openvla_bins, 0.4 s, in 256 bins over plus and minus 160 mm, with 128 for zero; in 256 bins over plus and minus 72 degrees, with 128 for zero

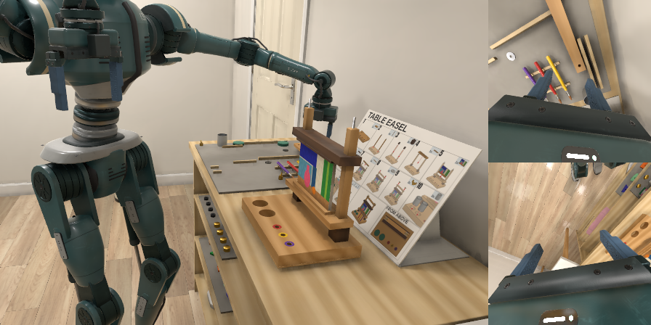R -280 -117 701, -4 94 33, 50 -27 82, 110. L 261 -86 1367, -4 92 38, 92 18 -33, 63. Base. Camera 483, 4 -94 -33

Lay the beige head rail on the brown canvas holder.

128 128 128 128 128 128 255 129 135 184 131 87 111 147 128 128 128
